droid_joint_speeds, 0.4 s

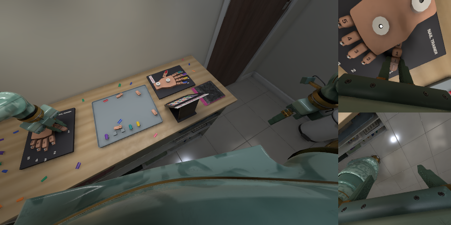R joints -47 56 57 124 115 -123 46, 235 -524 132, 0 0 -100, 0 -100 0, 110. L joints 58 69 -70 87 102 -87 -79, 448 464 31, 0 1 -100, 84 -55 0, 20. Torso joints 329. Base. Camera 132 -15 548, 48 -10 -87, -21 -98 0

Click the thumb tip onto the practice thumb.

[0.00, 0.01, 0.00, 0.00, 0.01, 0.00, 0.01, 0.00, -0.03, -0.03, 0.00, -0.06, -0.03, 0.05, -0.04, 1.00, -0.001, 0.000, 0.000, 0.000]
